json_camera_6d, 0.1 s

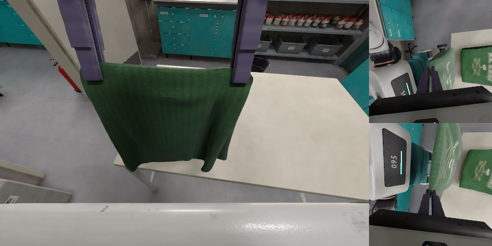R 86 -77 211, -1 91 42, 2 -42 91, 7. L -142 -81 213, -1 91 42, 2 -42 91, 7. Base. Head 0 55. Camera 1344, 0 -57 -82
{"right": {"position": [0.086, -0.077, 0.211], "rotation": [-1.000, -0.020, 0.014, 0.021, -0.421, 0.907], "gripper": 0.007}, "left": {"position": [-0.142, -0.081, 0.213], "rotation": [-1.000, -0.019, 0.013, 0.020, -0.418, 0.908], "gripper": 0.007}, "base": [0.000, 0.000, 0.000], "head": [-0.001, 0.958]}

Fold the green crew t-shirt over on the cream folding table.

{"right": {"position": [0.086, -0.077, 0.211], "rotation": [-1.000, -0.020, 0.014, 0.021, -0.419, 0.908], "gripper": 0.007}, "left": {"position": [-0.142, -0.081, 0.213], "rotation": [-1.000, -0.019, 0.014, 0.020, -0.416, 0.909], "gripper": 0.006}, "base": [0.000, 0.000, 0.000], "head": [-0.001, 0.957]}
